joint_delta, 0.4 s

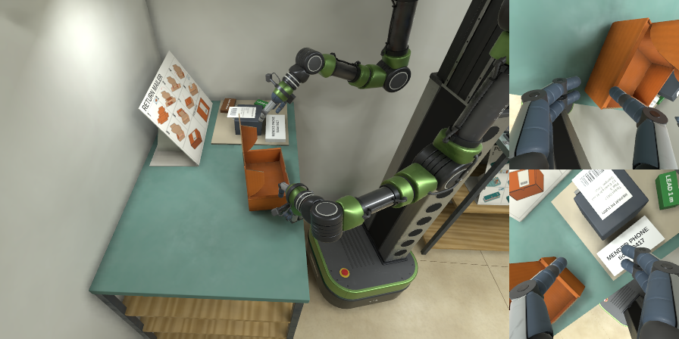R joints -3 -17 129 12 -64 131, 469 -218 1011, 35 -27 -90, -73 -68 -8, 79, tips 0 -49 145, 12 47 147, -12 47 147. L joints 14 0 91 72 -89 93, 494 140 923, 12 -52 -85, 24 -81 53, 42, tips 0 31 146, 12 -28 147, -12 -28 147. Torso joints 739. Base. Camera 673 651 1646, -11 -68 -73, -98 18 -2

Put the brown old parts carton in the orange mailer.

R673592411437512650501t500499500i500500500m500501500 L494500496490505501485t500494500i500501499m500500500 B500500500
